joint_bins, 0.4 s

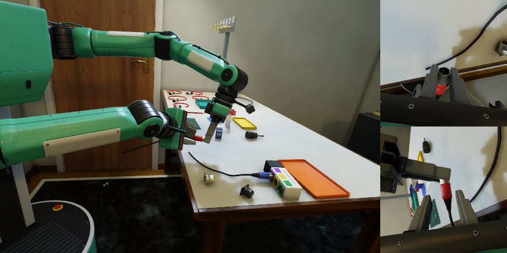R joints 69 4 -79 71 -91 29 -131, 663 254 95, 20 88 -43, 17 -46 -87, 38. L joints 95 39 -109 64 120 -82 39, 697 304 75, -20 -26 -94, 33 -92 19, 18. Torso joints 570. Camera 914 -289 347, -41 84 -35, 88 46 8

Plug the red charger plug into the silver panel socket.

123 114 131 107 136 128 112 84 128 128 128 128 128 128 128 0 128
